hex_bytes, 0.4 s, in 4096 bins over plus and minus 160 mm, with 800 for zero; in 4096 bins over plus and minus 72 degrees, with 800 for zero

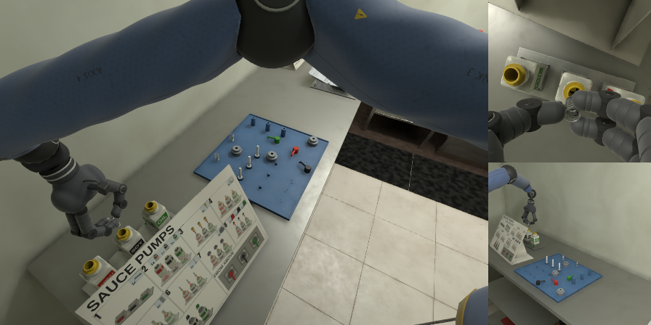R -331 541 291, 18 98 -5, -29 0 -96, 5, tips 0 -16 159, 15 11 160, -15 12 160. Base. Camera 729, 0 74 67, 100 -1 0

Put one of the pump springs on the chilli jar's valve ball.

733C19841805824825FC58008008008008008008008008008007FF7FF
